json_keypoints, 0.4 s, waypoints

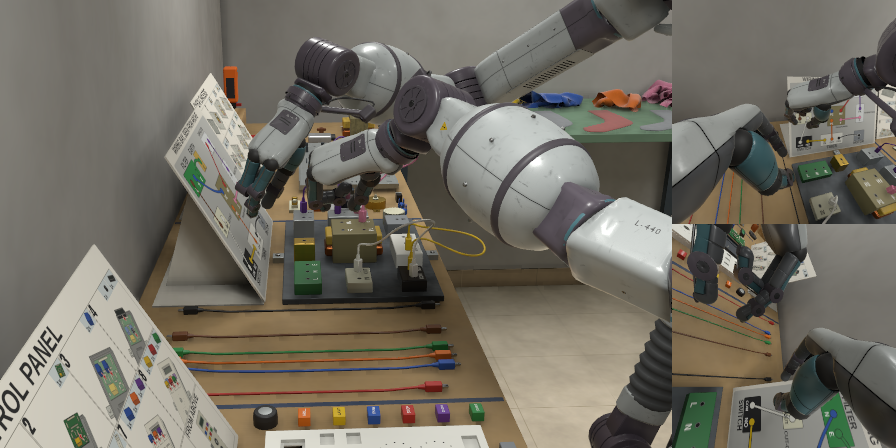R 726 -91 179, 31 -19 -93, 54 84 0, 11, tips 21 36 153, 23 80 155, 8 54 93. L 600 2 208, 0 -59 -81, -100 -3 2, 11, tips 21 -36 153, 23 -81 155, 9 -54 93. Base. Camera 658 1147 582, -4 -94 -34, -100 5 0
{"right": {"points": [689.1, -67.8, 290.8, 717.9, -104.0, 179.0, 734.5, -77.8, 179.1], "thumb": [20.9, 35.9, 153.0], "index": [23.1, 80.4, 154.9], "middle": [8.3, 54.3, 93.0]}, "left": {"points": [599.6, 72.0, 305.0, 584.4, 1.2, 208.1, 615.7, 2.0, 207.6], "thumb": [21.2, -35.7, 153.1], "index": [23.3, -80.8, 154.6], "middle": [8.9, -54.0, 92.8]}, "base": [0.0, 0.0, 0.000]}

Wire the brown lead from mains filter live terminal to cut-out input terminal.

{"right": {"points": [705.3, 2.6, 236.4, 772.1, -25.2, 139.4, 778.1, 5.2, 139.8], "thumb": [20.9, 36.0, 153.0], "index": [22.4, 80.9, 154.8], "middle": [8.4, 54.0, 92.8]}, "left": {"points": [589.4, 136.5, 311.8, 586.8, 68.1, 212.1, 617.1, 74.3, 211.8], "thumb": [21.4, -35.4, 153.1], "index": [22.7, -81.3, 154.5], "middle": [8.8, -53.4, 92.4]}}
